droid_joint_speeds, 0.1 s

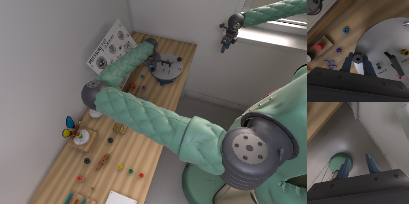R joints 91 76 -114 121 -103 70 40, 587 -445 176, 0 1 -100, 13 -99 -1, 45. L joints 80 25 -102 89 80 -73 50, 801 14 123, 0 0 -100, -29 -96 0, 30. Torso joints 832. Base. Camera 126 475 1073, 42 -28 -86, -61 -79 -4

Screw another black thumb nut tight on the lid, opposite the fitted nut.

[0.00, 0.00, 0.00, 0.00, -0.01, -0.01, 0.00, 0.59, 0.04, -0.02, -0.07, -0.01, 0.03, 0.02, -2.05, 1.00, 0.004, 0.000, 0.000, 0.00]
